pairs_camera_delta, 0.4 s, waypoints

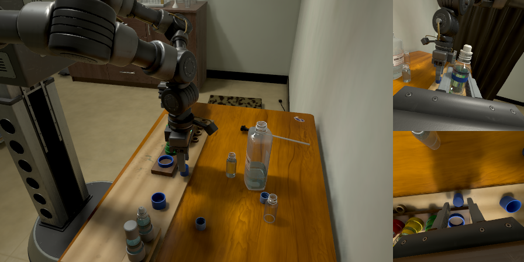R -37 89 841, 2 83 55, -15 55 -82, 41. L -85 -85 915, -14 55 -83, -99 -7 12, 29. Base. Camera 590, -2 -84 -55

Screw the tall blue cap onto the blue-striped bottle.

R: position x=+0 y=+22 z=+15 grip=-31 | L: position x=+0 y=+0 z=+0 rotation rx=-0.1 ry=+0.1 rz=-0.4 grip=-9 | base forward=+0 left=+0 turn_left=+0.0
